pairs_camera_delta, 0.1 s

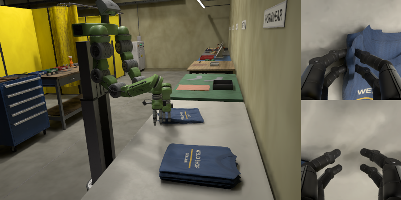R 48 134 1401, 6 96 28, 6 -28 96, 38, tips 18 -27 147, 18 27 147, -18 27 146, -18 -27 147. L 121 146 1680, 5 87 49, 2 -49 87, 9, tips 19 12 146, 18 -13 146, -18 -14 146, -18 13 146. Base. Camera 1448, -5 -96 -28

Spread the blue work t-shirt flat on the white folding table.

R: position x=+0 y=+0 z=+0 grip=+1 thumb thumb_x=+0 thumb_y=+0 thumb_z=+0 index index_x=+0 index_y=+0 index_z=+0 middle middle_x=+0 middle_y=+0 middle_z=+0 ring ring_x=+0 ring_y=+0 ring_z=+0 | L: position x=+0 y=-1 z=+0 rotation rx=+0.1 ry=+0.0 rz=+0.0 grip=+1 thumb thumb_x=+0 thumb_y=+0 thumb_z=+0 index index_x=+0 index_y=+0 index_z=+0 middle middle_x=+0 middle_y=+1 middle_z=+0 ring ring_x=+0 ring_y=+0 ring_z=+0 | base forward=+0 left=+0 turn_left=+0.0
